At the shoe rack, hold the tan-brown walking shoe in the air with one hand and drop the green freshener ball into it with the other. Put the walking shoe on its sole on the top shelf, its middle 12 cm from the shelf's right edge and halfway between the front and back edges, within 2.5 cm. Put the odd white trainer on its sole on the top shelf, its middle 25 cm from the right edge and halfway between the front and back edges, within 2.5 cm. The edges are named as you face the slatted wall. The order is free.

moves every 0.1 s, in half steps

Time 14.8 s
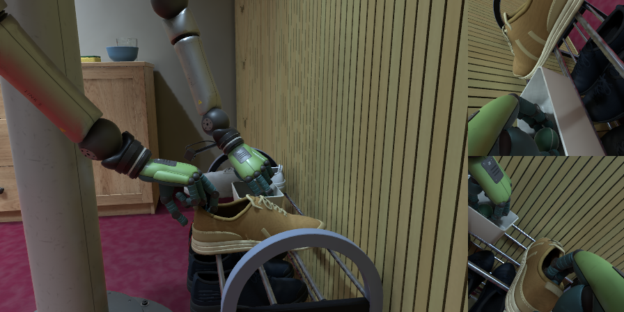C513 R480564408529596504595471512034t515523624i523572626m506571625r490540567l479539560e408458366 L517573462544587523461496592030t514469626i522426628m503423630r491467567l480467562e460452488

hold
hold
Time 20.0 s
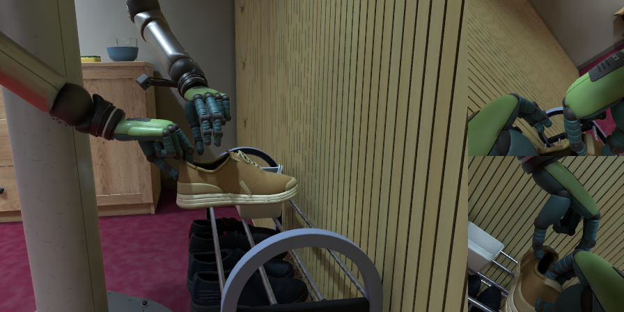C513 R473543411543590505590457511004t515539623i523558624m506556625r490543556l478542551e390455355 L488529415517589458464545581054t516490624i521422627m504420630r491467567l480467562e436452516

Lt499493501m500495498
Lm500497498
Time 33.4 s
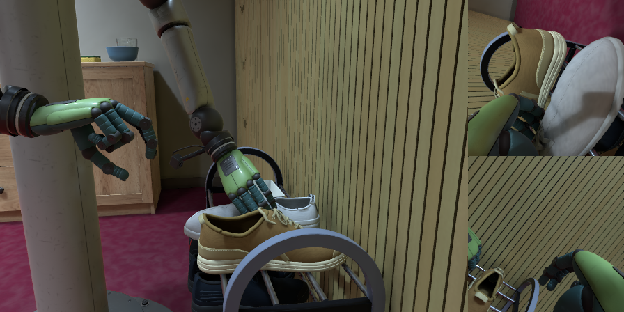C513 R464529373560580505580440507037t515521624i523572625m507573625r490540566l479539559e382440327 L513569425555582517489486598055t516490624i521417625m504424625r487427622l472424610e457450465

Lt500501500i500499500m500499500r500498500l500498500
Lt500501500i500499500m500499500r500497500l500497500
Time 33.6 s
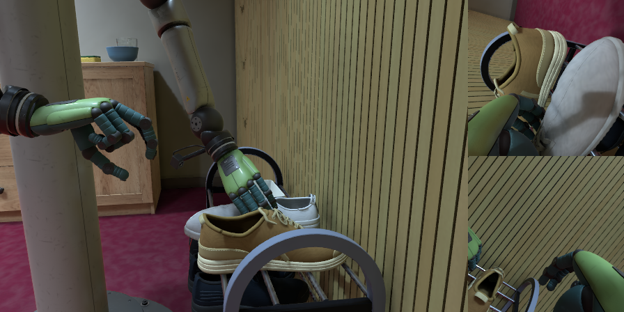C513 R464529373560580505580440507037t515521624i523572625m507573625r490540566l479539559e382440327 L513569425555581517489487598059t516492624i521415625m504422625r487426622l472423610e457450465

Lt500501500i500499500m500498500r500496500l500496500
Lt500504500i500496500m500494500r500494500l500494500
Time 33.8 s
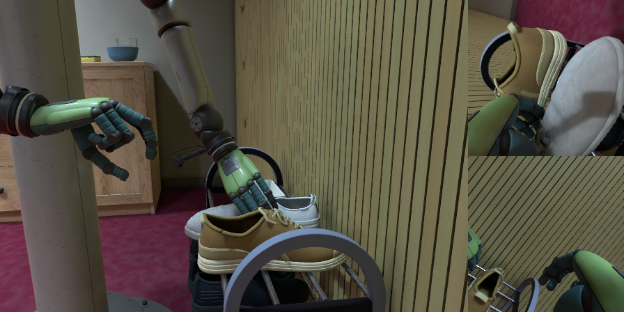C513 R464529373560580505580440507037t515521624i523572625m507573625r490540566l479539559e382440327 L513569425555581517489487598061t516493624i521414625m504421625r487423622l472421610e457450465

Lt499506500i500491500m500487500r500486500l500489499
Li500491500l500490499
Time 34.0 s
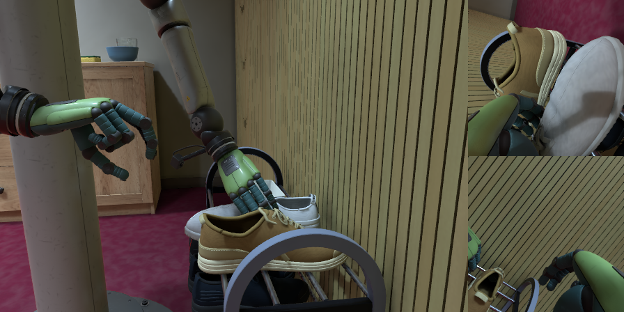C513 R464529373560580505580440507037t515521624i523572625m507573625r490540566l479539559e382440327 L513569425555582518489486598072t515497624i521408625m504413626r487415622l472413609e457450465

Lt499501500i500495500m500494500
Lt500498500i500501500
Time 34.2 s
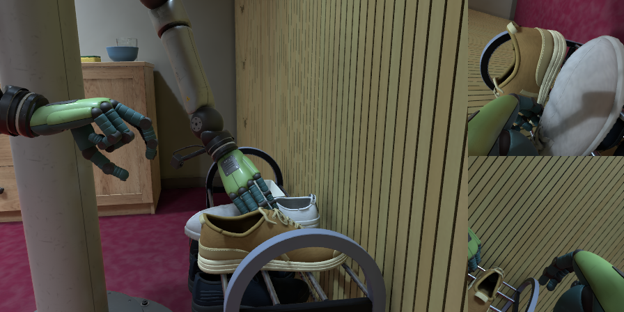C513 R464529373560580505580440507037t515521624i523572625m507573625r490540566l479539559e382440327 L513569425555582518488486598076t515498624i521405625m504409625r487410622l472409609e457450465

Li500505500m500501500l501499500
Li500505500
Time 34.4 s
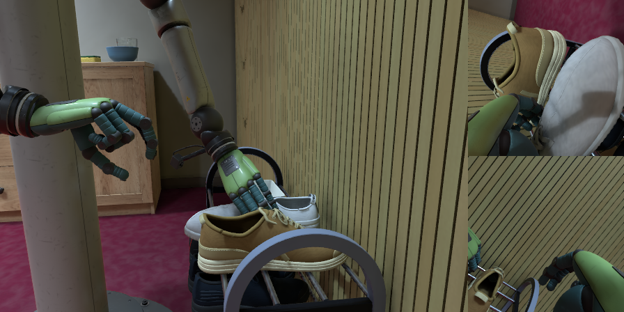C513 R464529373560580505580440507037t515521624i523572625m507573625r490540566l479539559e382440327 L513569425555582518488486598073t515497624i521407625m504410626r487410622l472409609e457450465

hold
hold
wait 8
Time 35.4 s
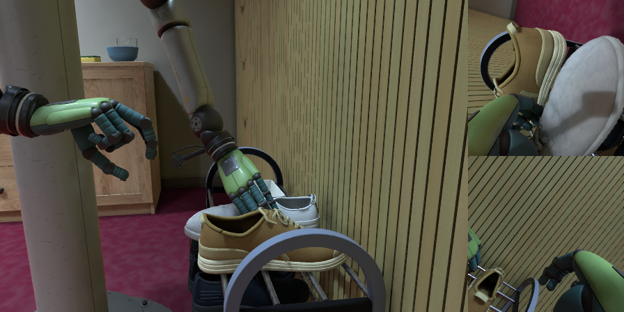C513 R464529373560580505580440507037t515521624i523572625m507573625r490540566l479539559e382440327 L513569425555582518488486598071t515496624i521410625m504410625r487410622l473409608e457450465

L479506511502498504500e520500535
L487490505500500503500e536500579
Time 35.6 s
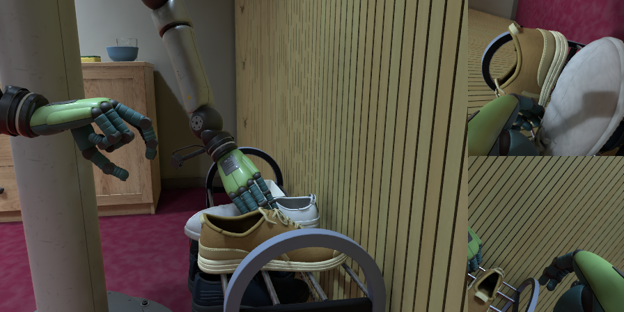C513 R464529373560580505580440507037t515521624i523572625m507573625r490540566l479539559e382440327 L512569425555581517488487598071t515496624i521410625m504410625r487410622l473409608e458450467

L496468504501500501500e544496611
L501448501e540490607
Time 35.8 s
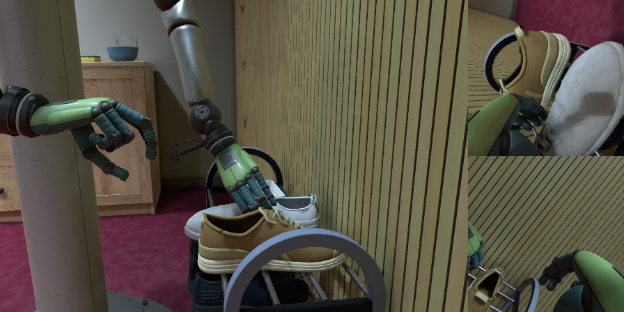C513 R464529373560580505580440507037t515521624i523572625m507573625r490540566l479539559e382440327 L512565425555582518488487598071t515496624i521410625m504410625r487410622l473409608e463450478

L499440499497500500500e529486592
L485428511490500499500e526480605
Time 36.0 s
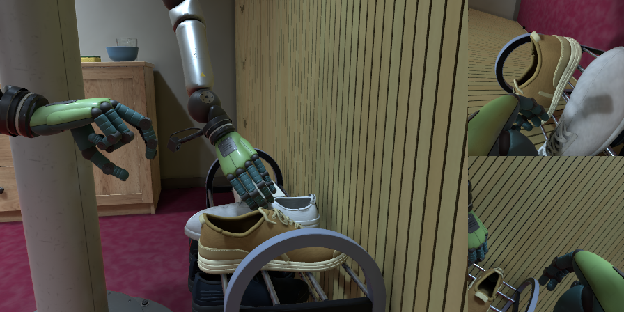C513 R464529373560580505580440507037t515521624i523572625m507573625r490540566l479539559e382440327 L512560425555582517488487598071t515496624i521410625m504410625r487410622l473409608e467448488

L476420524482498499500
L463424534473498500500
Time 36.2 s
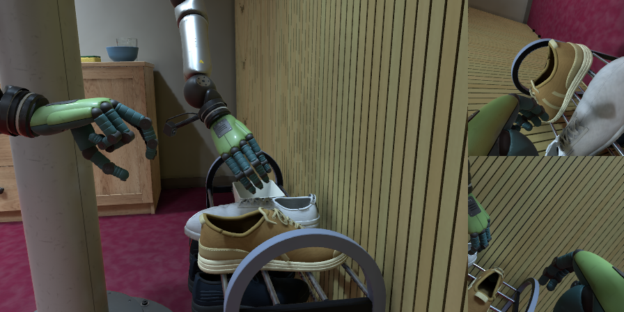C513 R464529373560580505580440507037t515521624i523572625m507573625r490540566l479539559e382440327 L509551428555583513487493599071t515496624i521410625m504410625r487410622l473409608e469446501

L461432537469498498500
L465442535472496498500
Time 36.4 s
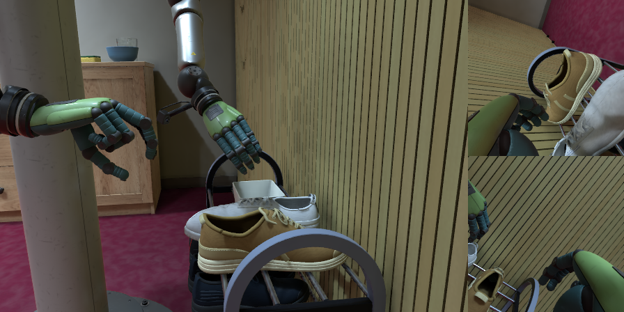C513 R464529373560580505580440507037t515521624i523572625m507573625r490540566l479539559e382440327 L504542433555583502486507599071t515496624i521410625m504410625r487410622l473409608e465444514

L471454528476496500500
L478468521482498499500e476490543
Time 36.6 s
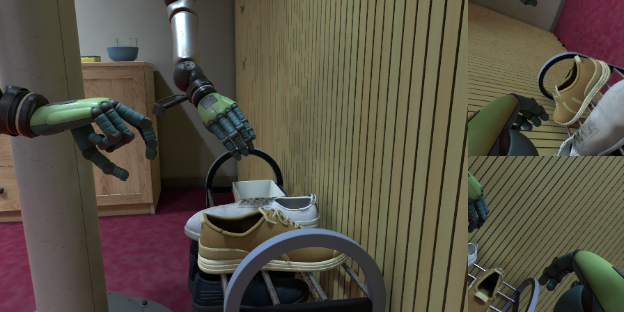C513 R464529373560580505580440507037t515521624i523572625m507573625r490540566l479539559e382440327 L501537435555583496485515598071t515496624i521410625m504410625r487410622l473409608e461443521

L486482512487500499500
L493492505
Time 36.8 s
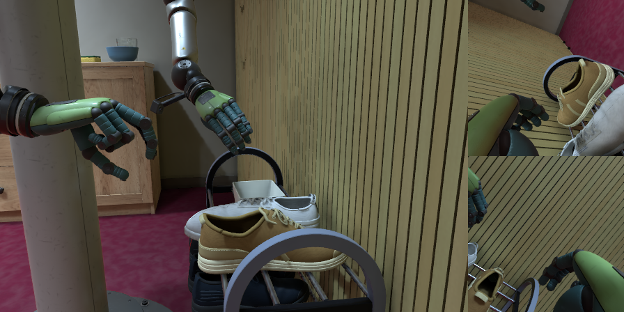C513 R464529373560580505580440507037t515521624i523572625m507573625r490540566l479539559e382440327 L500536436555583492485519597071t515496624i521410625m504410625r487410622l473409608e460442524

hold
hold
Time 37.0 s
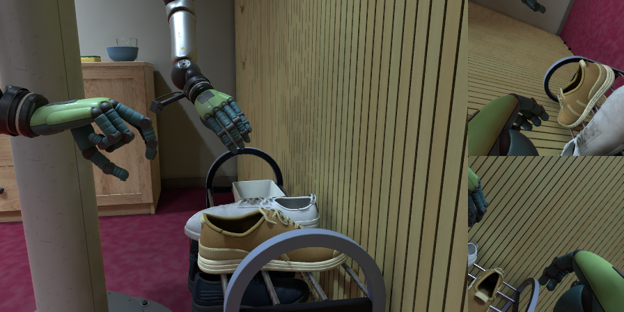C513 R464529373560580505580440507037t515521624i523572625m507573625r490540566l479539559e382440327 L500535436555583492485519597071t515496624i521410625m504410625r487410622l473409608e460441525

hold
hold
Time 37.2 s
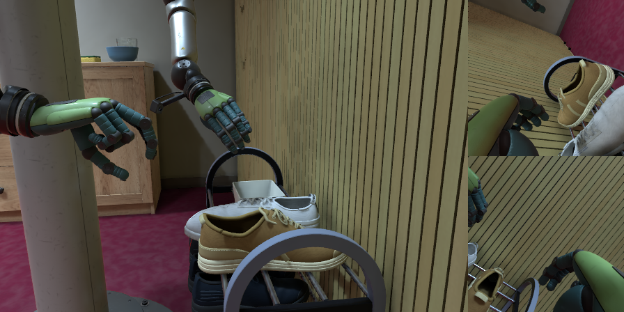C513 R464529373560580505580440507037t515521624i523572625m507573625r490540566l479539559e382440327 L500535436555583492485519597071t515496624i521410625m504410625r487410622l473409608e460441525

hold
hold
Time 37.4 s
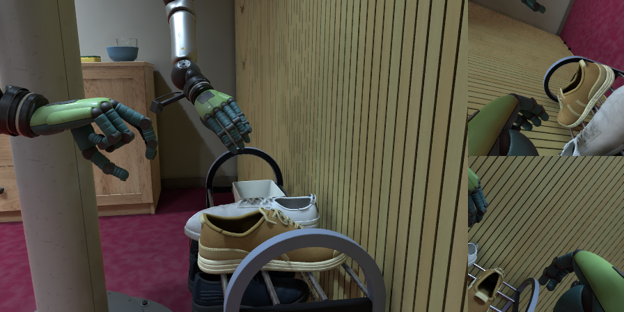C513 R464529373560580505580440507037t515521624i523572625m507573625r490540566l479539559e382440327 L500536436555583492485519597071t515496624i521410625m504410625r487410622l473409608e459441525

hold
hold
